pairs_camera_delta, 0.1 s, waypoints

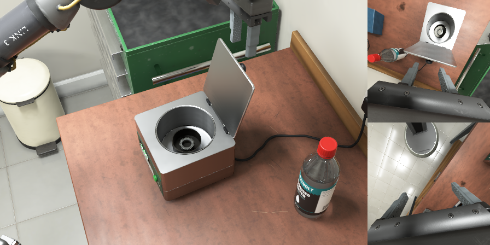R -258 253 713, 5 60 80, 43 -74 52, 110. L 120 -160 1035, 1 75 66, -42 -59 68, 50. Camera 1064, -5 -60 -80

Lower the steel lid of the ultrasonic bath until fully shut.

R: position x=+0 y=+0 z=+0 | L: position x=+2 y=+10 z=+10 rotation rx=+0.1 ry=-0.1 rz=+0.2
